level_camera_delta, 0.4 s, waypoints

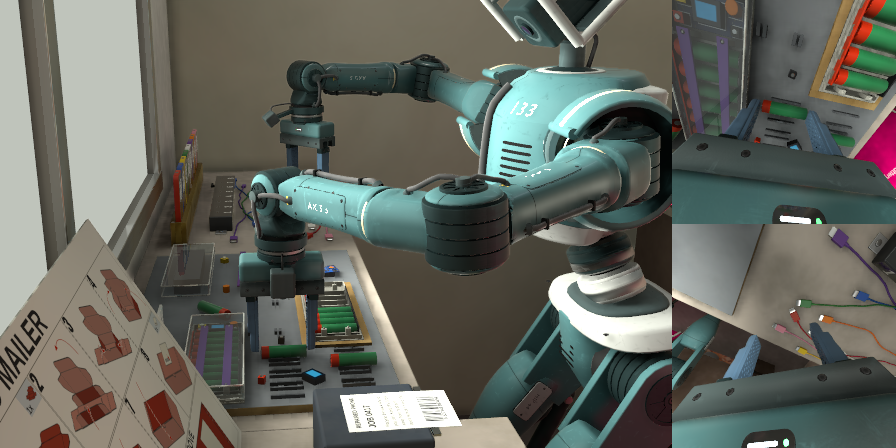R -58 353 1575, 0 100 0, -75 0 66, 70. L -74 448 996, 0 100 0, 99 0 10, 65. Base. Camera 485, 0 27 96, 100 0 0

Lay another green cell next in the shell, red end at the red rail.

R500499500 L500494500500499500487 B500500500
